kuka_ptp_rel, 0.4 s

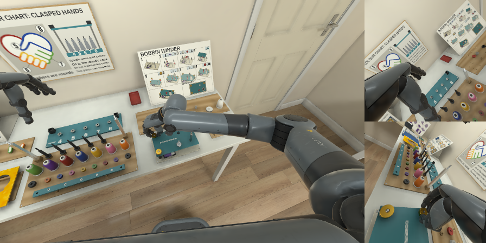R joints 53 33 -72 100 59 -47 2, 511 89 68, 1 0 -100, 29 96 0, 15, tips 16 32 122, 25 65 124, 6 62 124, -13 41 58. L joints 2 57 22 131 58 -95 24, 480 400 324, 0 1 -100, -100 -1 0, 96, tips 17 13 122, 29 -106 123, 6 -107 125, -18 -107 121. Torso joints 704. Base. Head -5 52. Camera 125 -6 646, 61 -5 -79, -9 -100 0

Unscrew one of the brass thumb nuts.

R: PTP_REL {A1 0.19, A2 -0.05, A3 0.07, A4 -0.22, A5 0.78, A6 -0.04, A7 -0.89}
R: GRIP(11.5)
R: SET_thumb({thumb_x -7.8, thumb_y -43.1, thumb_z 24.7})
R: SET_index({index_x 2.0, index_y 25.2, index_z 10.2})
R: SET_middle({middle_x 0.0, middle_y 23.4, middle_z 13.2})
R: SET_ring({ring_x -0.2, ring_y 0.1, ring_z -0.4})
L: PTP_REL {A1 0.02, A2 0.01, A3 -0.05, A4 -0.06, A5 -0.02, A6 0.04, A7 -0.02}
